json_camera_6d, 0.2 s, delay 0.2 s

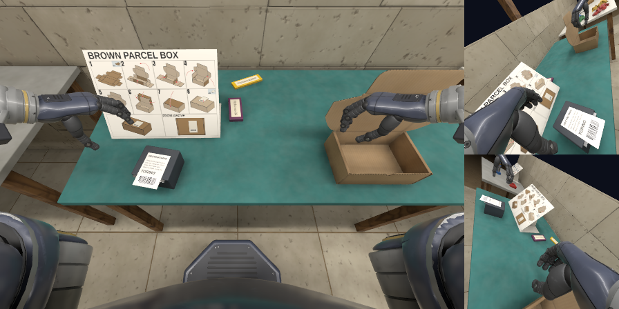R 301 -56 464, -18 47 86, -70 -68 22, 28, tips 15 26 125, 21 68 126, 4 68 125, -12 69 122, -28 70 109. L -301 -56 464, 19 47 87, -70 68 -22, 85, tips 15 3 124, 21 -97 125, 4 -97 125, -13 -97 122, -28 -97 106. Base. Head 0 58. Camera 1367, 0 -53 -85
{"right": {"position": [0.301, -0.056, 0.464], "rotation": [-0.688, 0.567, -0.452, -0.703, -0.676, 0.222], "gripper": 0.028, "thumb": [0.015, 0.026, 0.125], "index": [0.021, 0.068, 0.126], "middle": [0.004, 0.068, 0.125], "ring": [-0.012, 0.069, 0.122], "little": [-0.028, 0.070, 0.109]}, "left": {"position": [-0.301, -0.056, 0.464], "rotation": [0.691, 0.565, -0.452, -0.699, 0.682, -0.217], "gripper": 0.085, "thumb": [0.015, 0.003, 0.124], "index": [0.021, -0.097, 0.125], "middle": [0.004, -0.097, 0.125], "ring": [-0.013, -0.097, 0.122], "little": [-0.028, -0.097, 0.106]}, "base": [0.000, 0.000, 0.000], "head": [0.000, 1.011]}

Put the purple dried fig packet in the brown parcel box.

{"right": {"position": [0.301, -0.056, 0.464], "rotation": [-0.688, 0.567, -0.453, -0.703, -0.676, 0.221], "gripper": 0.028, "thumb": [0.015, 0.025, 0.125], "index": [0.021, 0.069, 0.125], "middle": [0.004, 0.068, 0.125], "ring": [-0.012, 0.069, 0.122], "little": [-0.028, 0.070, 0.109]}, "left": {"position": [-0.301, -0.056, 0.465], "rotation": [0.691, 0.565, -0.452, -0.699, 0.682, -0.217], "gripper": 0.085, "thumb": [0.015, 0.003, 0.124], "index": [0.021, -0.097, 0.125], "middle": [0.004, -0.097, 0.125], "ring": [-0.013, -0.097, 0.122], "little": [-0.028, -0.098, 0.106]}, "base": [0.036, 0.079, -0.001], "head": [-0.002, 1.010]}
